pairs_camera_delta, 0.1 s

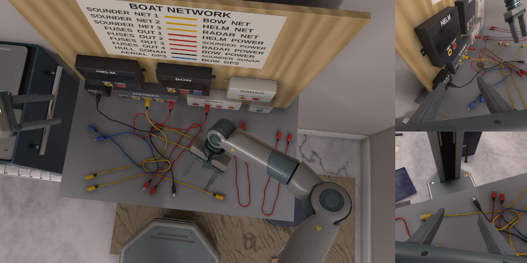R -1 165 1142, -28 62 73, -85 -52 11, 78. L -464 -72 1047, 73 -16 66, 38 90 -20, 74. Base. Camera 1271, 0 -21 -98

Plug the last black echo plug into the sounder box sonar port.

R: position x=-57 y=+16 z=+28 rotation rx=-6.0 ry=-6.6 rz=-20.0 | L: position x=-1 y=+0 z=-4 rotation rx=+0.7 ry=+1.7 rz=+1.5 grip=+3 | base forward=+0 left=+0 turn_left=+0.0
